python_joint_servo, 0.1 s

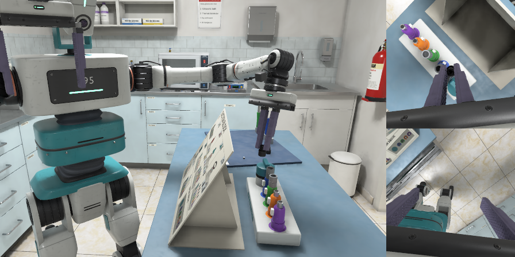R joints 125 33 -77 98 -53 115 -103, 345 -140 405, 0 0 -100, 0 -100 0, 128. L joints 91 62 -77 75 -78 96 117, 516 392 196, 6 -27 -96, -98 -21 0, 15. Torso joints 393. Base. Camera 1002 -264 495, -75 59 -30, 62 79 1
right.servo_j([2.181, 0.585, -1.337, 1.714, -0.927, 2.010, -1.802])
right.gripper.move(0.128)
left.servo_j([1.595, 1.089, -1.352, 1.314, -1.363, 1.678, 2.048])
left.gripper.move(0.015)
torso.move(0.393)
base.move(0.000, 0.000, 0.000)

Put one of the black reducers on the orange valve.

right.servo_j([2.181, 0.585, -1.337, 1.713, -0.927, 2.010, -1.803])
left.servo_j([1.619, 0.942, -1.354, 1.184, -1.406, 1.652, 2.171])
left.gripper.move(0.000)
